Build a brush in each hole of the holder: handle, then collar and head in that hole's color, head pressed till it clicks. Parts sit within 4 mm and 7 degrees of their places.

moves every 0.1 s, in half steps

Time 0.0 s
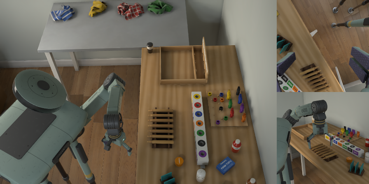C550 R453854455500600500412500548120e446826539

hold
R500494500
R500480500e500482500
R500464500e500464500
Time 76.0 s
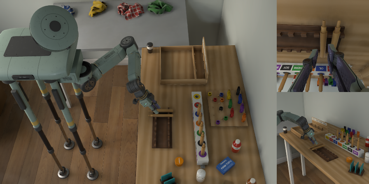C550 R500896545547588498502501600024e461846636

hold
hold
hold
R506510501
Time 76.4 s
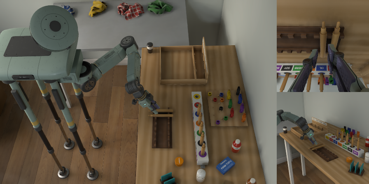C550 R499896545548587499503500600024e461846636

R513522501
R523538500500502500500
R527546498
R524542499e508530498
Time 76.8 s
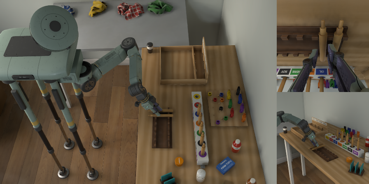C550 R504903545548588498504500600024e462850636

R519532500
R514524499
R512518500500500500487
R504512500
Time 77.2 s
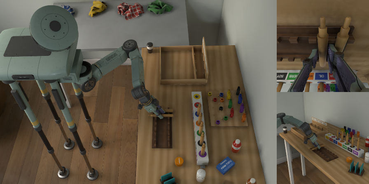C550 R507909545548588498504500600023e463853636

R500506500
hold
hold
R500492500
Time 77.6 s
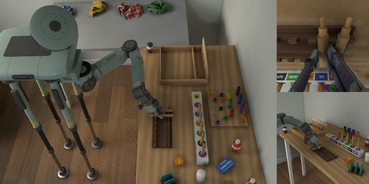C550 R507909545549587498504500600019e463854636

R500478500
R500458500
R503444502499498502500
R514450504492492509500
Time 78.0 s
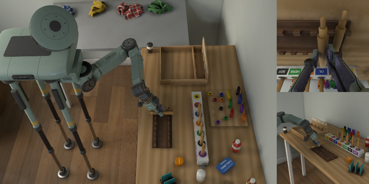C550 R507901545548588498503500600019e463850636

R525458506483484516500
R530472509480480518500
R531482510480478518500
R533488508480478518500
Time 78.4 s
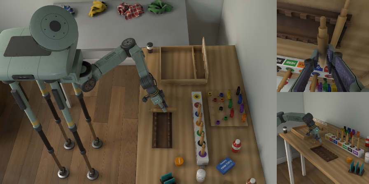C550 R513895547537593492489513598019e462851637

R533488508480478518500
R534488509479478520500
R533488511479478520500
R531488510480478518500
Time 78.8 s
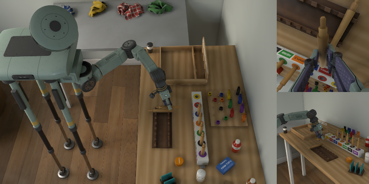C550 R521892549525595482470526592019e463855637

R533488508480478518500
R533486508480478518500
R533486508479478520500
R533488508479478520500
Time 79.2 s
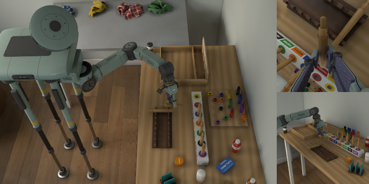C550 R528889551515594470451533580019e464859636

R534488509479478520500
R534488509480478518500
R533490511480478518500
R533492508479478520500
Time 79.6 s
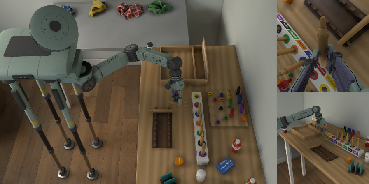C550 R535887553507590457434536565019e465862634

R533492508479478520500
R533494508480478518500
R534494509479476520500
R534494509479478520500
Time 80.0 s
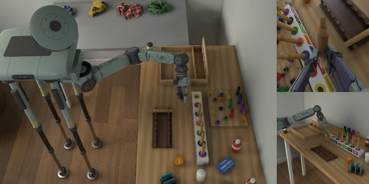C550 R542885555502583444418534547019e467865632

R534494509479478520500
R534496509480478518500
R533496508480478518500
R533494508479478520500
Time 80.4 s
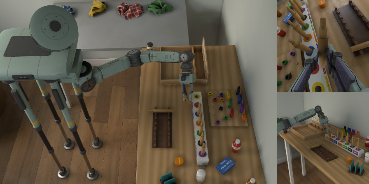C550 R550884557501573431408527527019e469868629

R534496509480478518500
R534496509480478518500
R534494509479478520500
R534494509480478521500
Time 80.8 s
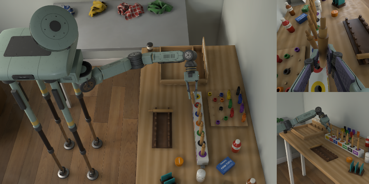C550 R557883559503561421402515508019e470871626

R533496508481478519500
R531496507481480516500
R526496507483482513500
R517504506489488510500
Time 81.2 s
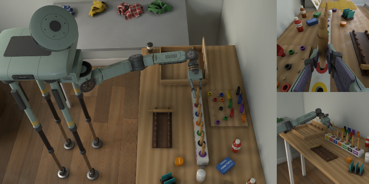C550 R564882561508550414400503492019e471873624

R508512502
R504510500499498502500
hold
hold
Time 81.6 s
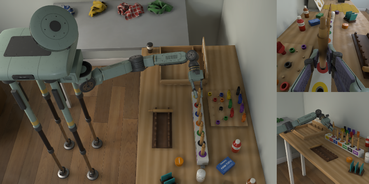C550 R565884561509549413401500489019e472874623

R497500501500500500500
hold
R500500500
hold
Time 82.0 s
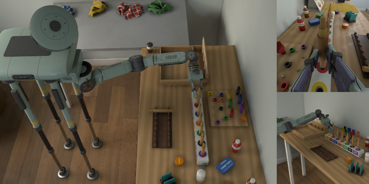C550 R565884561509549413401500489019e471874624

R500502500
R498506499
R500510500
R500510500
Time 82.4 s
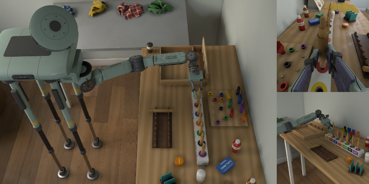C550 R565885561509549413401500489019e471875624

R500512500
R500512500
R500512500
R500512500
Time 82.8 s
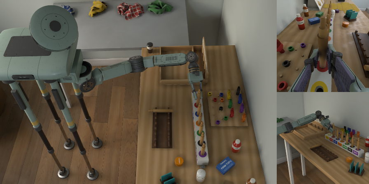C550 R565887561509549413401500489019e471876624

R500512500
R500510500
R500510500
R500510500
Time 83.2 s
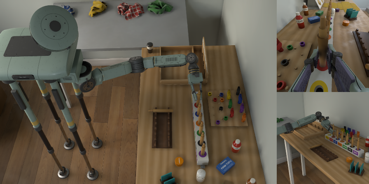C550 R565890561509549413401500489019e471877624

R500510500
R500512500
R500512500
R500512500
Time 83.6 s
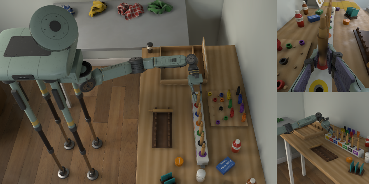C550 R565892561509549413401500489019e471879624

R500510500
R500510500
R500512500
R500512500
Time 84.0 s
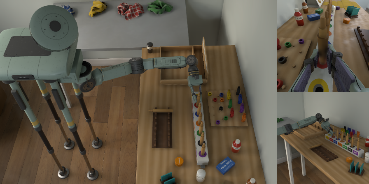C550 R565895561509549413401500489019e470880624

R500510500
R500510500
R500512500
R500512500
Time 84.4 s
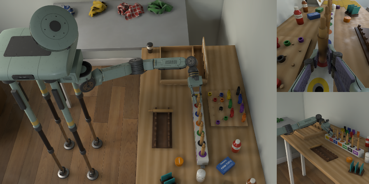C550 R565897561509549413401500489019e470881624

R500512500
R499510502
R500512500
R500502500
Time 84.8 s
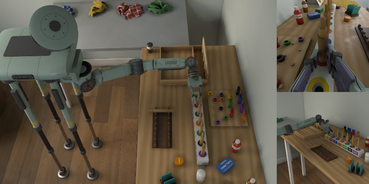C550 R565898561510548413401500489019e470882624

hold
hold
hold
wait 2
R500502500500500500513
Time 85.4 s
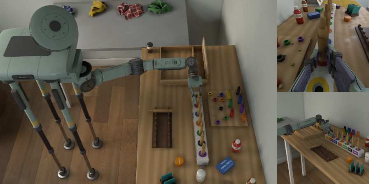C550 R565898561509548413401500489019e470882624

hold
hold
hold
R500498500
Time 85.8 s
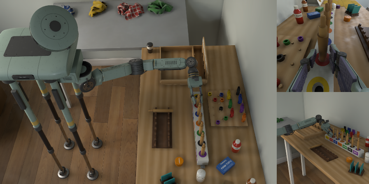C550 R565898561509548413401500489032e470882624

hold
R499498502
R498496511
R497490524500500500496
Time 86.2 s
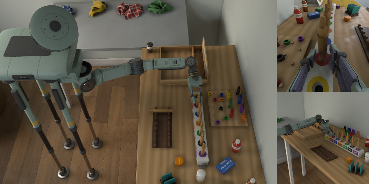C550 R564898562509548413401500489032e470882624

R489482540504504498500
R480478551509508494500
R468482544515514488500
R461488525518520483500
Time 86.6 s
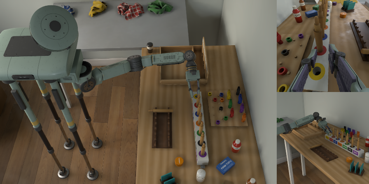C550 R560894571507553416400506495028e467878629

R457492516521524480500
R457494516521524480500
R456492515521522480500
R457494513521522480500
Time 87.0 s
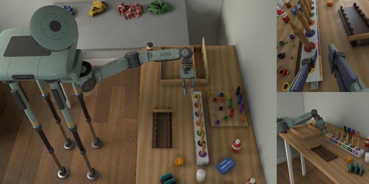C550 R551892575503565424403520514028e463876636

R458496507521524480500
R460498501523524479500
R459500494523524479500
R461502488521524480500
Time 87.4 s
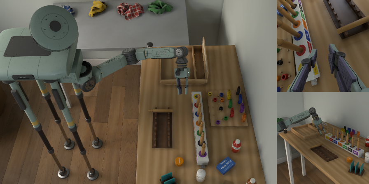C550 R542892575502577436411531534028e459874641

R463504484523522481500
R466504484521522480500
R464504482520522482500
R464504482520524482500
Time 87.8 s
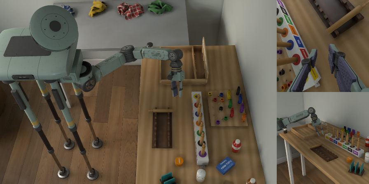C550 R534893571505586449424536554028e457871644

R464504482521524480500
R464504482521522480500
R464504482521522480500
R464504482521522480500
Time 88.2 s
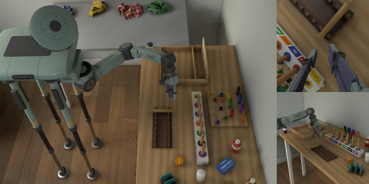C550 R526893567511592463440536572028e455868646

R464504482521522480500
R464502482521522480500
R462504481521524480500
R464504482521524480500
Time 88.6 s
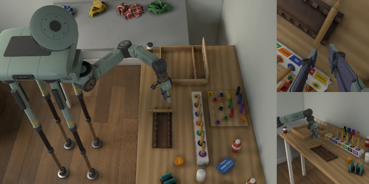C550 R518894564520595476459531586028e454863648

R464502482521522480500
R464502482523522481500
R467504482521522480500
R465504481521522480500
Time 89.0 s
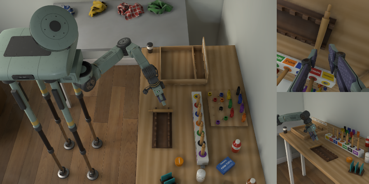C550 R510895560532594487479520596028e454858647

R464502482520522482500
R464502482520522482500
R468504483520522482500
R473502486517518484500
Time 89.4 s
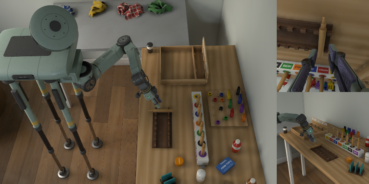C550 R503896556544590496497506600028e455852645

R480500490511512490500
R489502495508506495500
R495502497504504498500
hold
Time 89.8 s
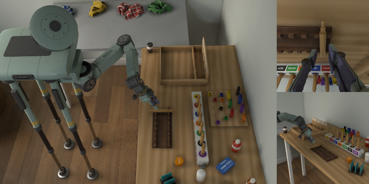C550 R500896554548587498504500600028e455849644

hold
hold
R506510501
R513522501
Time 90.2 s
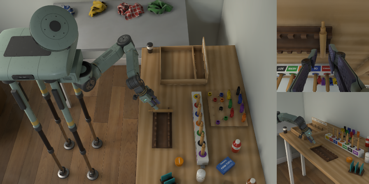C550 R501897554548588498504500600028e455850644

R522536499
R527546498
R524542499e508530498
R519534500
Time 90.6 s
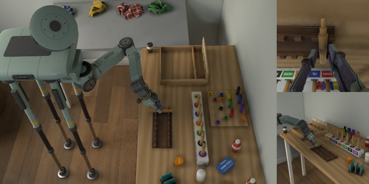C550 R506906554548588498504500600028e457855644

R513524501
R512520500500500500482
R507512500
hold
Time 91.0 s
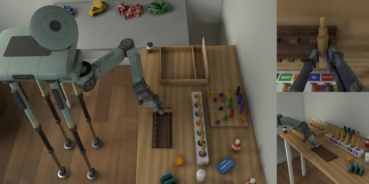C550 R508910554548588498504500600020e458857643

hold
hold
hold
hold
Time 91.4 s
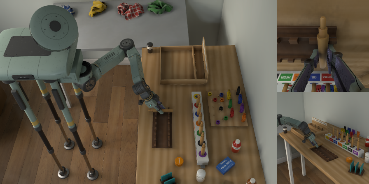C550 R508910554548588498504500600019e457857643

R500490500
R500476500
R500458500
R502446501499498502500
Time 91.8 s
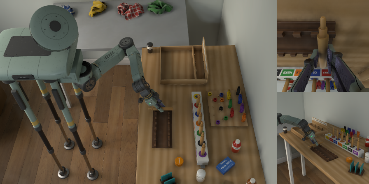C550 R508903554548588498504500600019e457855643

R512448507490490508500
R524460510483484516500
R529474513481480519500
R532484513480478518500
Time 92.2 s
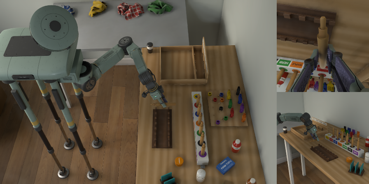C550 R513895557538592493490512599019e457853644

R532488513480478518500
R533488515480478518500
R533488515479478520500
R534488514479478520500
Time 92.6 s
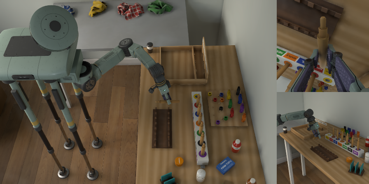C550 R520892560526595483472524593019e457857644

R532488513480478518500
R532486513480478518500
R532486513480478518500
R534488514479478520500
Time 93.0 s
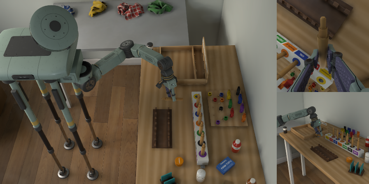C550 R527889563516594471452533582019e458860643

R532488513479478520500
R532488513480478518500
R531490514480478518500
R534490514480478518500
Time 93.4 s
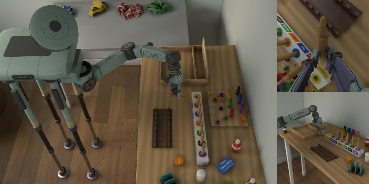C550 R534887566508591458435536566019e460863641

R534492514479478520500
R532492513480478518500
R534492514479478520500
R534494514479478520500
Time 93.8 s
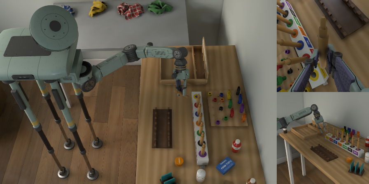C550 R542885569503584445420535549019e463865638

R534496514480478518500
R534496514480478518500
R532496513480478518500
R534496514479478520500
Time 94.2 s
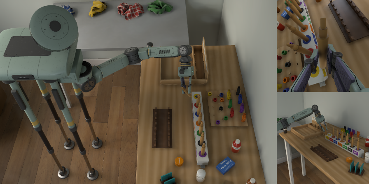C550 R549884572501574433409528529019e465867635

R534496514479478520500
R532496513480478518500
R534496514480478518500
R534494514479478520500
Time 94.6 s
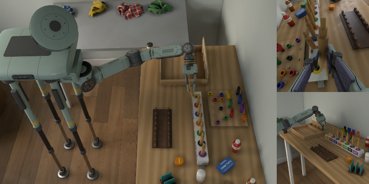C550 R556883575503563422402517510019e467869631

R536494515479478520500
R534496514480478518500
R530496512482480517500
R527498510484482514500
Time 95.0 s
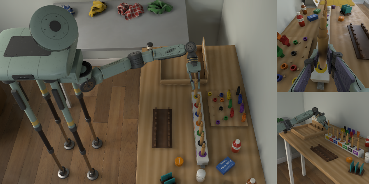C550 R563882577507551415400504493019e470870627

R517504506490488508500
R509510505494494506500
R503508502
hold
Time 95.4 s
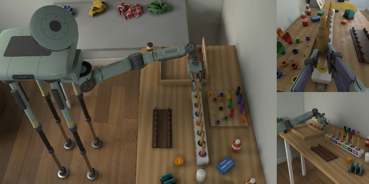C550 R565884578509548413401500489019e471871625

hold
hold
R499502497
R500504496
R500508496
